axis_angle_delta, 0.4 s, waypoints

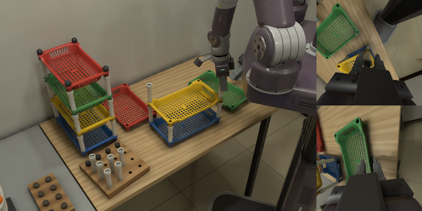R 222 -411 53, 53 27 -81, -37 -78 -50, 25. L 228 -117 209, -16 -6 -99, -30 95 -1, 34. Base. Camera 67 1008 1037, 28 -71 -64, -94 -35 -2

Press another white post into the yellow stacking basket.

right position: 0.0 0.0 0.0
left position: 0.0 0.0 0.4; rotation: 0.86 0.24 0.44 0.2; gripper: 3.4
base: 0.0 0.0 0.0
